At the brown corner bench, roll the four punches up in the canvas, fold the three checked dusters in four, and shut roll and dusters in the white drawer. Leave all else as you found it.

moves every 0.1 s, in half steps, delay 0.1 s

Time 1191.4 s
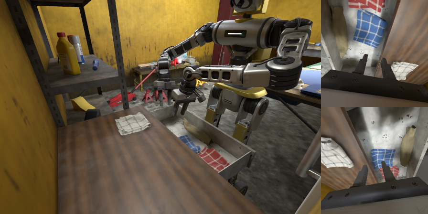C528 R506594436503594466587514548040e512544526 L520594410478597511413486452039e590531362

Re496514500 L500498500e498510496
Re494518499 Le499516495
Re492520498 Le499518495
Re492524498 Le499520495
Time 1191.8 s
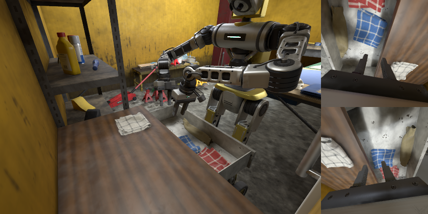C528 R506594436503594466587514548040e511547526 L520594410478597511413486452039e590533361

Re492526498 Le498520496
Re492524498 L500500500e498520496
Re493524496 Le498520496
R500500500e493522496 Le498518496
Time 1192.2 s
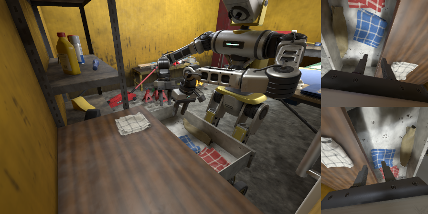C528 R506594436503594466587514548040e509552526 L520594411478597511413486452039e589538360

Re495520497 L500502500e499516497
Re495514497 Le498512499
R503502499
Re498508499 Le500506500
